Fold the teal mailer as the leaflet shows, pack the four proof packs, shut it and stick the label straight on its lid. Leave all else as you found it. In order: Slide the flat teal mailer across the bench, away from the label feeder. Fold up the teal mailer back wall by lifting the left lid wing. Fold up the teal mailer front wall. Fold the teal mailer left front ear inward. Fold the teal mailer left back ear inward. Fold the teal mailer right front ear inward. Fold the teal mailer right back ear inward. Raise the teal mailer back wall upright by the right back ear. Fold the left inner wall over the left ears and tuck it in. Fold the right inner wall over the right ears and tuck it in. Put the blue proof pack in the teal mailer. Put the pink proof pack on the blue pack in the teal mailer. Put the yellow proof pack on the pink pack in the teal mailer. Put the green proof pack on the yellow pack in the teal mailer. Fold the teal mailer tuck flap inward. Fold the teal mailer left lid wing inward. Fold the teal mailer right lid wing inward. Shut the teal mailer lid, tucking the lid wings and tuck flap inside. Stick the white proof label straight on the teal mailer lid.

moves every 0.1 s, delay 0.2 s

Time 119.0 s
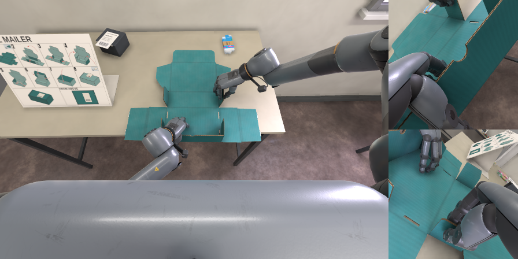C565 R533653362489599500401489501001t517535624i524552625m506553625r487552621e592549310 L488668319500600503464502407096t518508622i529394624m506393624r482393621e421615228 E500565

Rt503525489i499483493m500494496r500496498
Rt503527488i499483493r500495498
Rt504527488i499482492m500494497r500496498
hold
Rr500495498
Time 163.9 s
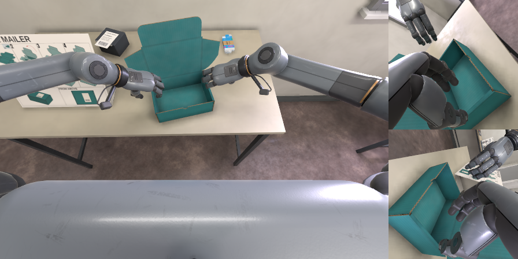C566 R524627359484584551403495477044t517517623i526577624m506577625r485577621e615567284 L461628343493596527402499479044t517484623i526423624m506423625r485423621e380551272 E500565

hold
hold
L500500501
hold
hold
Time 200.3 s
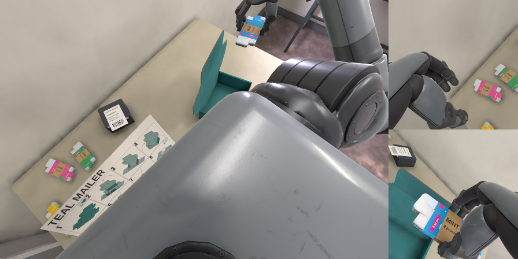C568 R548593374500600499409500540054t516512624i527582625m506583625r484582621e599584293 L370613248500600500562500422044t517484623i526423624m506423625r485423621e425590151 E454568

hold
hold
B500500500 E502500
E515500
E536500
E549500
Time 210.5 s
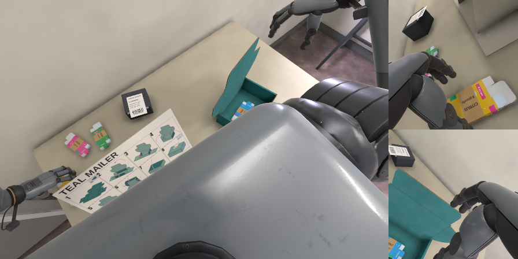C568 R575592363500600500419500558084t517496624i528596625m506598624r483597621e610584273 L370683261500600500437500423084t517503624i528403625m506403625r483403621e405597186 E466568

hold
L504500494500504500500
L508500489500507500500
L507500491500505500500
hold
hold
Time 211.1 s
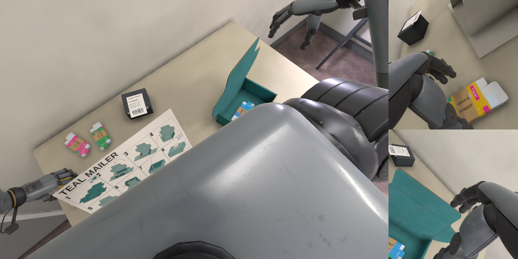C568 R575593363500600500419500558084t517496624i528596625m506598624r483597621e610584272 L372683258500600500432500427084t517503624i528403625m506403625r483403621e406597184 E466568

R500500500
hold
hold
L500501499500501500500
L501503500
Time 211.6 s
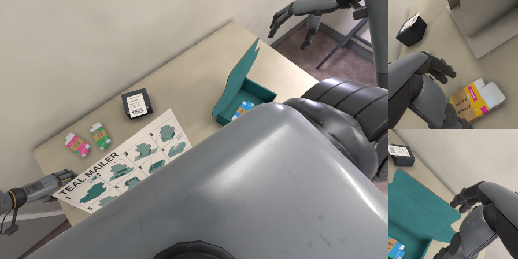C568 R575593363500600500419500558084t517496624i528596625m506598624r483597621e610584272 L372683258500600500432500427084t517503624i528403625m506403625r483403621e406597184 E466568

L501505500500501500500
L501506500500501500500
L501506500500501500500
L500505500
L499505500
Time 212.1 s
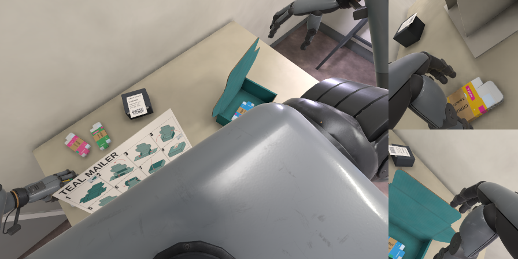C568 R575593363500600500419500558084t517496624i528596625m506598624r483597621e610584272 L373685258500600500430500428084t517503624i528403625m506403625r483403621e406597185 E466568

L500505500
L500506500
L500506500
L500505500
L500505500
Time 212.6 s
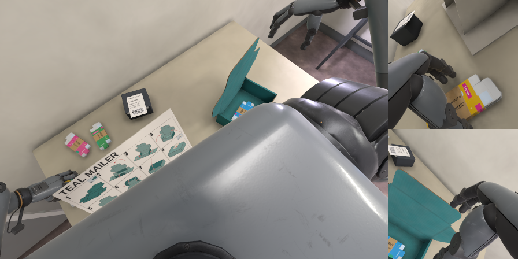C568 R575592363500600500419500558084t517496624i528596625m506598624r483597621e610584272 L372688258500600500430500428084t517503624i528403625m506403625r483403621e406598187 E466568

L500506500
L500506500
L500500500
hold
hold
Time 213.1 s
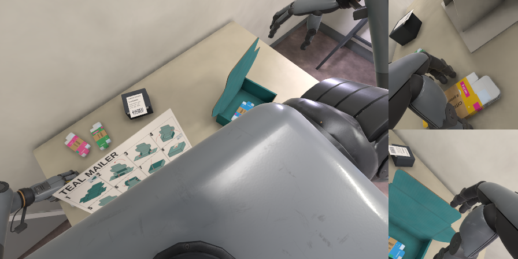C568 R575593363500600501419499558084t517496624i528596625m506598624r483597621e609584273 L372690258500600501430501429083t517503624i528403625m506403624r483403621e406599189 E466568

hold
L500500499
hold
hold
hold
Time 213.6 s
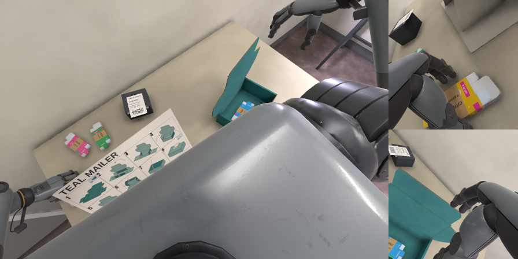C568 R575592363500600500419500558084t517496624i528596625m506598624r483597621e610584272 L372690258500600500430500429084t517503624i528403625m506402625r483403621e407599188 E466568

L500501500m500501500
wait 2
Lt500495500i500504500m500505500r500505500
Lt500489500i499510500m500510500r501511500
Lt500488500i499511500m500512500r501512500
Lt500489500i499511500m500512500r501512500
Lt500489500i499511500m500512500r501510500
Lt500498500i500501500m500501500r500504500
Lt500494500i500502500m500499500
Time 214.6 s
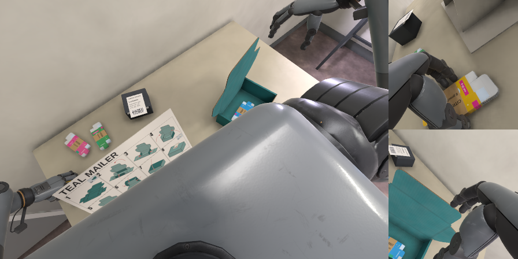C568 R575593363500600500419500558084t517496624i528596625m506598624r483597621e610584272 L372690258500600500430500429061t517491624i527414625m506414624r484416621e407599188 E466568

Lt500488499i500504500m500499500r500501500
Lt500487499i500505500m500502500
Lt500487498i499508499m500504499
Li499509499m500505499
Lt501488499
Lm500504500
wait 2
L500490500
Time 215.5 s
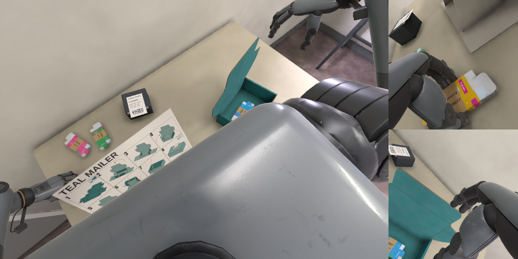C568 R575593363500600500419500558084t517496624i528596625m506598624r483597621e610584272 L372690258500600500430500428054t517488623i527417625m506417624r484418621e406599188 E466568

L500477500
L500463501500499500500
L500454501500498499500
L501450503500494500500
L501451506500490500500
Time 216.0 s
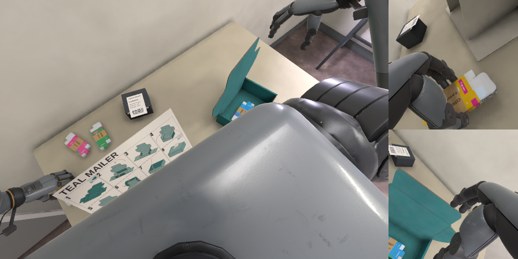C568 R575592363500600500419500558084t517496624i528596625m506598624r483597621e610584272 L373678258500600500431500428054t517488624i527418625m506418625r484418621e406596183 E466568

L502456508500486499500
L502462509501483499500
L502467509501482500500
L501470509500482500500
L501472509500482500500
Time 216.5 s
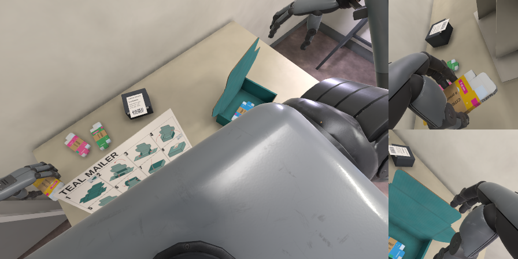C568 R575592363500600500419500558084t517496624i528596625m506598624r483597621e610584272 L373655261500600500450500414054t517488624i527418625m506418625r484418621e406588171 E466568

L502474509501483500500
L502475509500483499500
L501475509500482499500
L501475509500482500500
L502474508500482500500
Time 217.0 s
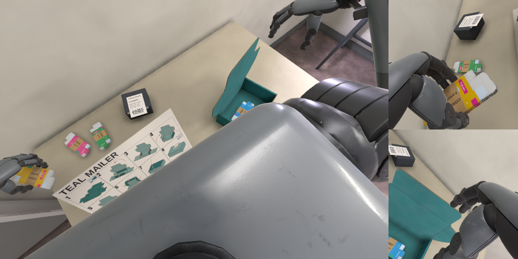C568 R575592363500600500419500558084t517496624i528596625m506598624r483597621e610584272 L374640266501600500480500402054t517488624i527418625m506418625r484418621e408585166 E466568

L502474508500482500500
L502474509501482500500
L502475509501483500500
L502475509500483500500
L501475509500482500500
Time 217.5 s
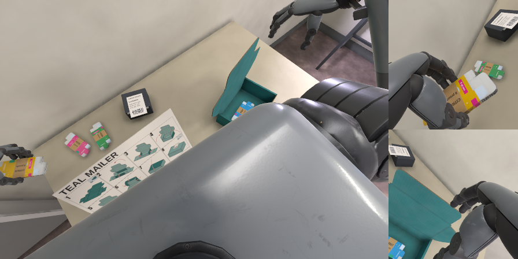C568 R575592363500600500419500558084t517496624i528596625m506598624r483597621e610584272 L375626271500600501514501401054t517488624i527418625m506418625r484418621e410585164 E466568

L501476509500483500500
L502480507500486500500
L501485505500490500500
L500492503500495500500
hold
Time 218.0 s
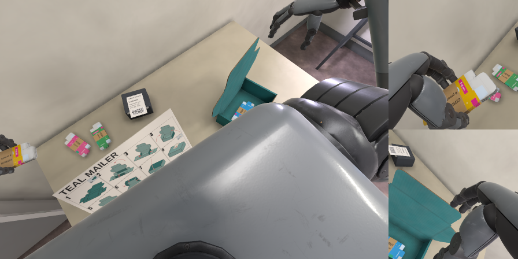C568 R575593363500600500419500558084t517496624i528596625m506598624r483597621e610584272 L376614275500600500542500409054t517488624i527418625m506418625r484418621e408587168 E466568

L500500499500500500500
hold
hold
B500500505
B500500514
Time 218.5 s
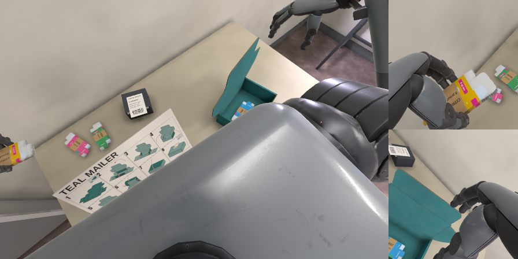C568 R575592363500600500419500558084t517496624i528596625m506598624r483597621e610584272 L376613275500600500544500410054t517488624i527418625m506418625r484418621e407587169 E466568

B500500527
B500500538
R498499500 L499500499 B500500546
B500500554
R499500500 L500500499500499500500 B500500561
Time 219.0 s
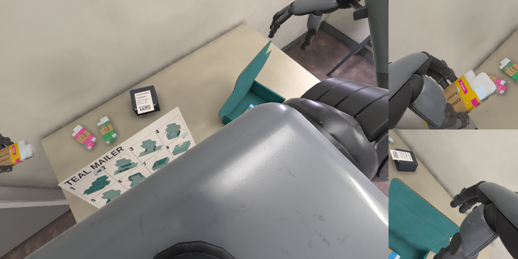C568 R575593363500600500419499558084t517496624i528596625m506598624r483597621e610584270 L375613275500600500544500410054t517488624i527418625m506418625r484418621e406587170 E466568

L500500499 B500500568
R499500500 B500500573
B500500578
L499500499 B500500581
B500500582
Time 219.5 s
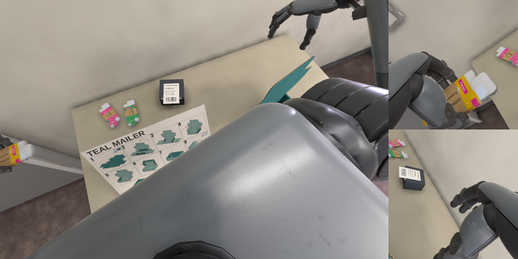C568 R574593363500600500419500558084t517496624i528596625m506598624r483597621e611584270 L375613275500600500545500411054t517488624i527418625m506418625r484418621e406587171 E466568

B500500582
B500500580
B500500578
B500500574
B500500568
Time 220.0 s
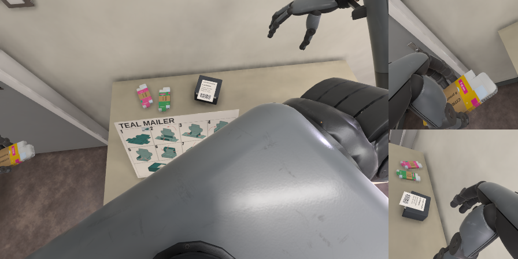C568 R574592363500600500419500558084t517496624i528596625m506598624r483597621e611584270 L375613275500600500545500411054t517488624i527418625m506418625r484418621e406587171 E466568

B500500561
R501500500 B500500553
L501499501 B500500544
B500500535
R501500500 B500500525
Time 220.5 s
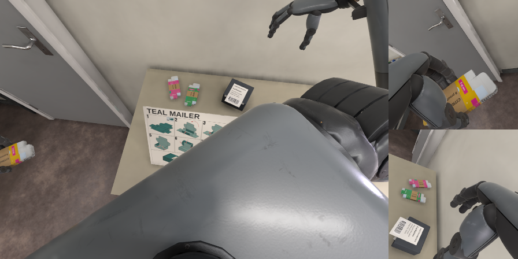C568 R574592363500600500419500558084t517496624i528596625m506598624r483597621e611584271 L375613275500600500545500411054t517488624i527418625m506418625r484418621e407587170 E466568

B500500515
R502500499 L501500501500501500500
hold
hold
hold
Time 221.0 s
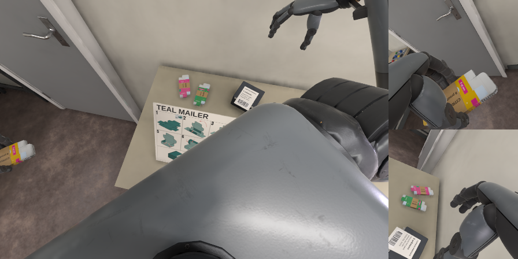C568 R575592363500600500419500558084t517496624i528596625m506598624r483597621e610584273 L376613275500600501544500410054t517488624i527418625m506418625r484418621e408587168 E466568

hold
hold
E499496
E494483
E488467
E486461
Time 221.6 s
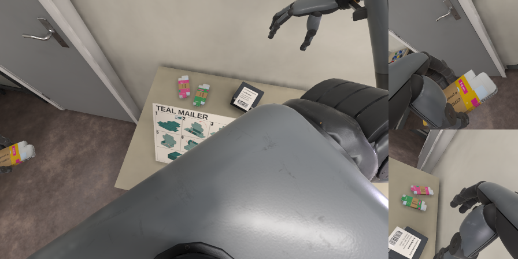C568 R574593363500600500419500558084t517496624i528596625m506598624r483597621e610584272 L376613275500600500545500410054t517488624i527418625m506418625r484418621e408587168 E465568

E489470
hold
hold
hold
hold
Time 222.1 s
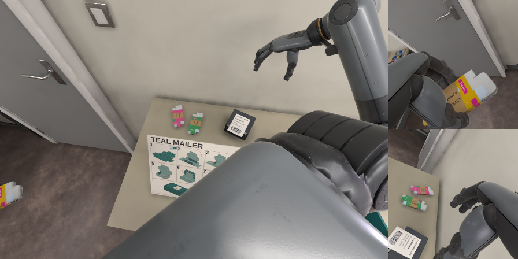C559 R567595364500600500416500554084t517496624i528596625m506598624r483597621e607586276 L374615265500600500549500413054t517488624i527418625m506418625r484418621e411589161 E462559

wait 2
R492506502500498500500
R483514504500496500500
R473522507500493500500
R465528509500491500500
R462531510500491500500
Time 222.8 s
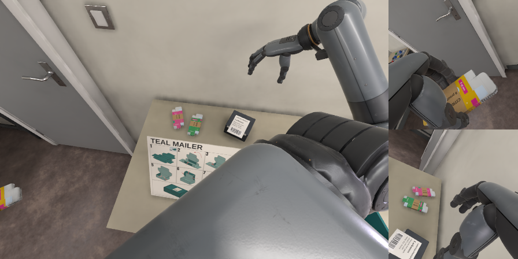C559 R562599366500600500413500550084t517496624i528596625m506598624r483597621e607587277 L374615265500600500550500413054t517488624i527418625m506418625r484418621e411589161 E462559

R462532509500491500500
R462531509501490500500
R462531509501490500500
R462531509501490501500
R462531509500491501500
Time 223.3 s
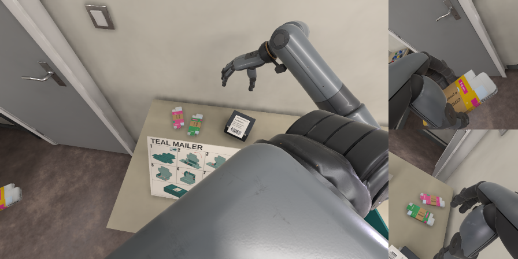C559 R542616371500600500406500534084t517496624i528596625m506598624r483597621e603589287 L374615265500600500550500413054t517488624i527418625m506418625r484418621e411589160 E462559

R461531510500491500500
R461531510501490500500
R462531509501490501500
R462531509501491501500
R462530509500491500500
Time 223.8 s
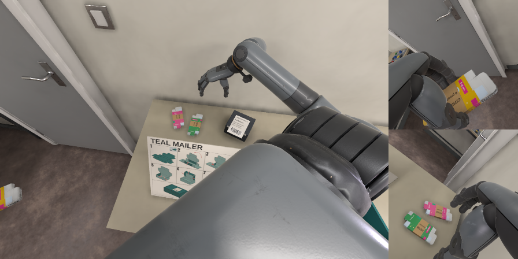C559 R522633376500600500401500516084t517496624i528596625m506598624r483597621e595593300 L374615265500600500550500413054t517488624i527418625m506418625r484418621e412589160 E462559

R462530509500490500500
R461531510501490501500
R461531509501491501500
R462531509501491500500
R464531509501491500500
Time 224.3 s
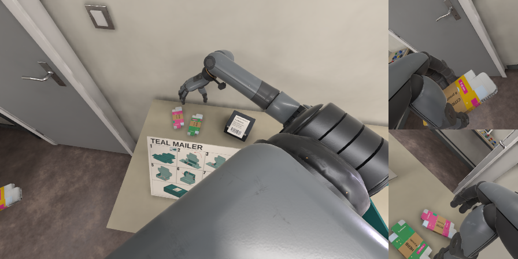C559 R501650381500600500400500499084t517496624i528596625m506598624r483597621e579598313 L374615265500600500550500413054t517488624i527418625m506418625r484418621e412589160 E462559

R467534508501491500500
R471538507501492500500
R479542505500495500500 Lt502487499i500507500r500503499
R488544503500497500500
R495538501501499500500
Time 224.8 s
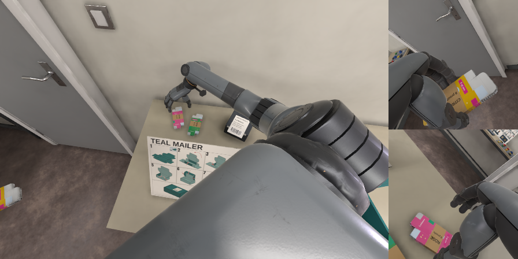C559 R484669386500600500401500483084t517496624i528596625m506598624r483597621e557601322 L374615265500600500550500413054t517488624i527418625m506418625r484418621e412589160 E462559

R499528500
R501515500
hold
hold
hold
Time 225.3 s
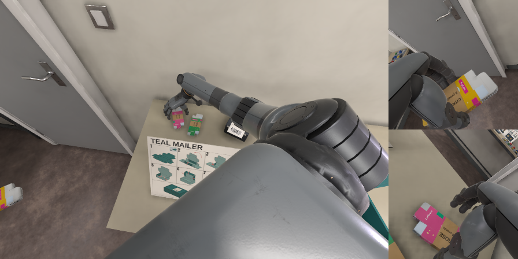C559 R481685386500600500402500481084t517496624i528596625m506598624r483597621e544602324 L374615265500600500550500413054t518488624i527417625m506418625r484419621e412589160 E462559

R501501500
R500503499500502500500
R499504498500503500500 Lt500487498i500508499
R499505498
R499505499500501500500
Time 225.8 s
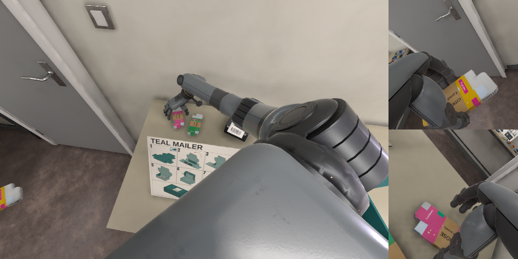C559 R481685386501600500401500483084t517496624i528596625m506598624r483597621e544602323 L374615265500600500550500413054t518488624i527417625m506418625r484419621e412589160 E462559

R499505499
R499506500
R500506500
R500505500
R501505500
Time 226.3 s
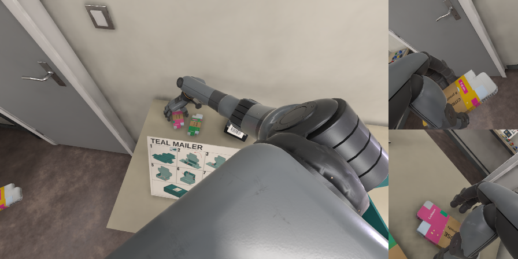C559 R481688386501600500401500485084t517496624i528596625m506598624r483597621e542603323 L374615265500600500550500413054t517488623i527418625m506418625r484419621e412589160 E462559

R500505500
R500505500
R500505500
R500506500
R500506500 Lt500486499i500507500
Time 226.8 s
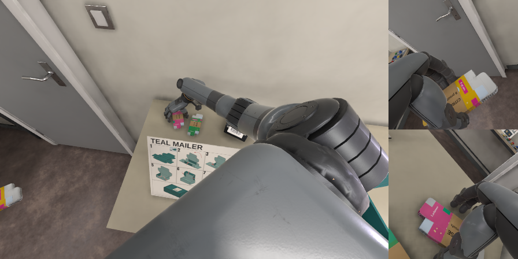C559 R481691386500600500401500485084t517496624i528596625m506598624r483597621e540602323 L374615265500600500550500413054t517488623i527418625m506418625r484419621e412589160 E462559

R501499500
Rm500501501
hold
hold
hold
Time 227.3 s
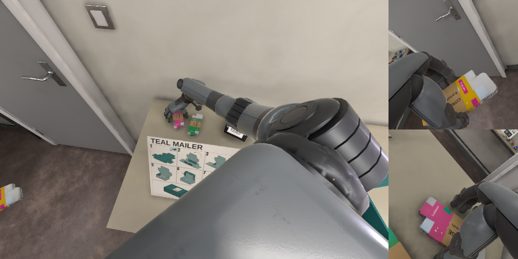C559 R481692386500600500401500485084t517496624i528596625m506598624r483597621e539602323 L374615265500600500550500413054t517488623i527418625m506418625r484419621e412589160 E462559

hold
R500501500
hold
hold
Rt500503500i500496500m500497500r500498500
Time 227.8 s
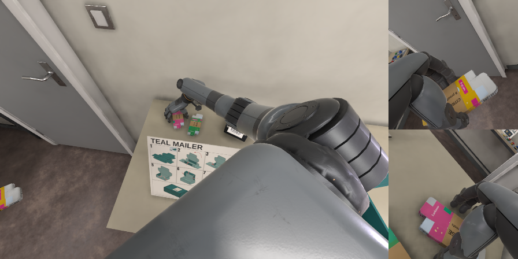C559 R481692386500600500401500485084t517496624i528596625m506597625r483597621e539602323 L374615265500600500550500413054t517488623i527418625m506418625r484419621e412589161 E462559

R500501500t500508500i499491500m500492500r501492500
Rt500512500i499487500m500488500r501488500
Rt500511500i499487500m500488500r501488500
R501501500t500511500i499489500m500488500r501488500
Rt500509500i500495500m500489500r500495500
Rt500501500i500499500m500501500r500496500
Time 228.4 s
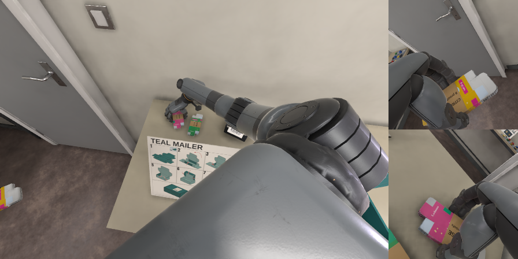C559 R481692386500600500401500485059t517508624i527582625m506586624r484584621e539602323 L374615265500600500550500413054t517488623i527418625m506418625r484419621e412589161 E462559

Rt501506500i500496500r500499500
Rt501512499i500493499m500503500r500498500
hold
Rt501514499i499490499m500496500
Rm500495500
hold
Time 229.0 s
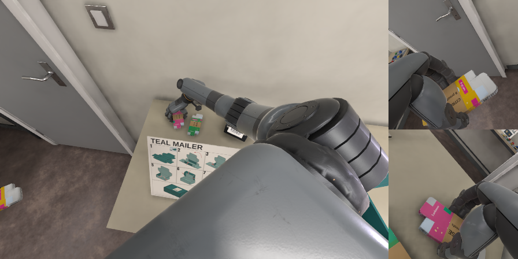C559 R481692386500600500401500485056t517511624i527581624m506584624r484581621e539602323 L374615265500600500550500413054t517488623i527418625m506418625r484419621e412589160 E462559

Ri499490499m500498500
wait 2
R500490500
R500478500
R501463499
R504452499500501501500
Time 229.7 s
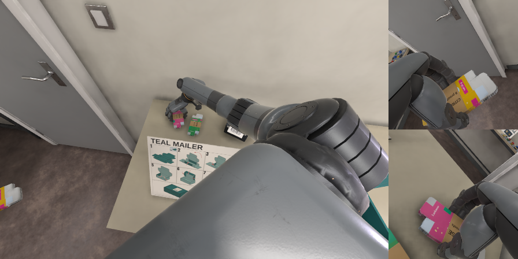C559 R481689385501600500401501485054t517511624i527581624m506582624r484581621e541603323 L374615265500600500550500413054t517488623i527418625m506418625r484419621e412589160 E462559

R511449497500503501500
R519452495499505500500
R527456493499506500500
R532460493499508500500
R537464492499509500500
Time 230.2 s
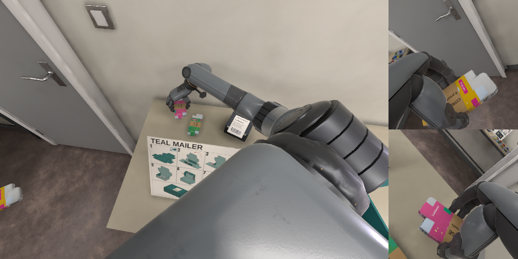C559 R487664384500600500401500490054t517511624i527581624m506582624r484581621e559603320 L374615265500600500550500413054t517488623i527418625m506418625r484419621e412589160 E462559

R540466491499509500500
R541467490500509500500
R541467490500510500500
R540467491499510500500
R540467491499510500500
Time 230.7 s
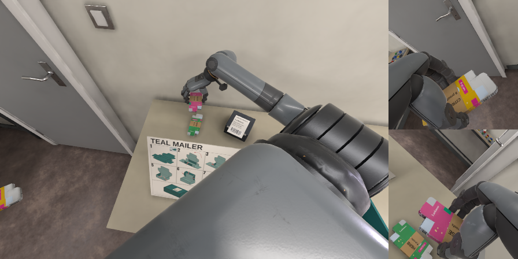C559 R507645379500600501400500506054t517511624i527581624m506582624r484581621e581598311 L374615265500600500550500413054t517488623i527418625m506418625r484419621e411589160 E462559

R541468491499509500500
R541468491499509500500
R540467491500510500500
R540467491500510500500
R540467491499509500500 Lt500487499i501507500m500504499r499502500
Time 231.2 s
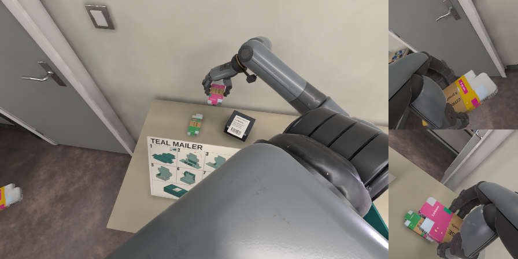C559 R528627374500600500403500524054t517511624i527581624m506582624r484581621e598591297 L374615265500600500550500413054t517488623i527418625m506418625r484419621e411589160 E462559

R541467491499509500500 Li501507500r499502500
R541468491499510500500 Li501507500r499502500
R541468491499510500500 Li501507499r499502500
R541467491499510500500 Li501507499r499502500
R539468491500509500500 Li501507499r499502500
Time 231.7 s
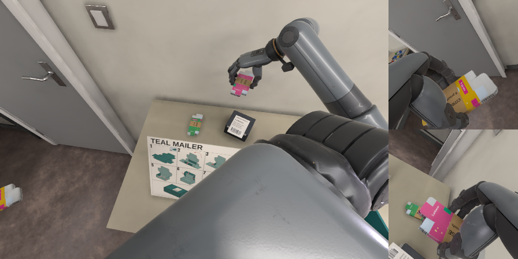C559 R550609368500600501409499541054t517511624i527581624m506582624r484581621e606587284 L374615265500600500550500413054t516488623i527418625m506418624r484419621e412589160 E462559

R532475493500507500500 Lt501486499i501507500r499502500
R523482495499505500500 Li501507500r499502500
R513490498499503500500 Li501507500r499502500
Li501507500r499502500
Li501507500r499502500
